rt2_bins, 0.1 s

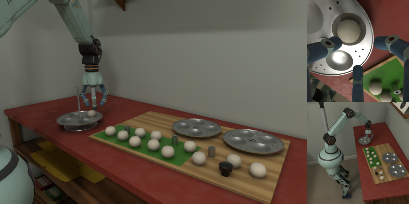R 490 270 91, 0 0 -100, 43 -90 0, 53, tips 0 -34 146, 30 17 146, -30 17 146. Base. Camera -65 -573 362, 72 64 -26, 66 -75 -1

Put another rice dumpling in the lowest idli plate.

0 126 110 131 128 128 127 159 128 128 128 128 128 128 128 128 128 128 128 128
